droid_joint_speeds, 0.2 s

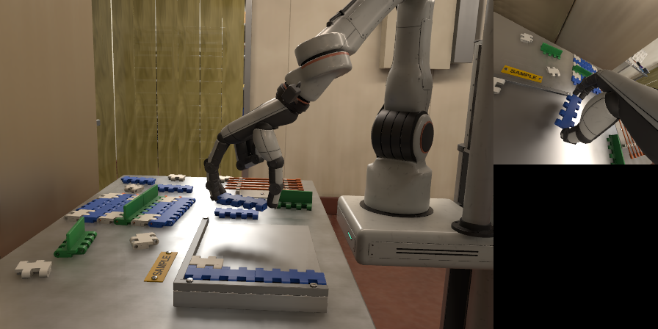R joints -50 -9 132 -64 64 83, 418 230 91, 1 -2 -100, 92 -39 2, 94, tips 21 9 177, 33 125 178, 9 125 178, -14 61 80, -31 59 72. Torso joints 452. Base. Camera 379 1085 315, 4 -98 -19, -100 -5 2

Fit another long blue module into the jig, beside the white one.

[-0.54, 0.30, -0.24, -0.03, -0.06, 0.03, 0.41, 0.000, 0.000, 0.000, 0.000, 0.000, 0.000, 0.000, 0.000, 0.000, 0.000, 0.000, 0.000, 0.000, 0.000, 0.000, 0.000, 0.000, 0.000, 0.00]
